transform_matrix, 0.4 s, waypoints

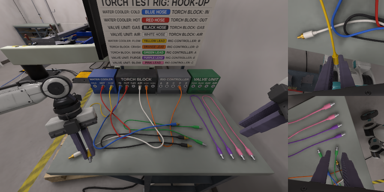R 339 -341 181, 11 17 -98, -85 53 0, 27. L 318 197 71, -35 -15 -93, 39 -92 0, 14. Base. Head -2 41. Camera 154 -2 486, 76 -2 -65, -3 -100 0
right matrix: -0.523 -0.845 0.109 0.339 -0.828 0.535 0.167 -0.341 -0.200 -0.003 -0.980 0.181; gripper: 0.027
left matrix: 0.851 0.394 -0.348 0.318 0.365 -0.919 -0.150 0.197 -0.379 0.001 -0.926 0.071; gripper: 0.014
base: 0.000 0.000 0.000
head: -0.027 0.710

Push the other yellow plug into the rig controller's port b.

left matrix: 0.441 0.879 -0.180 0.388 0.807 -0.477 -0.349 0.163 -0.392 0.008 -0.920 0.094; gripper: 0.000
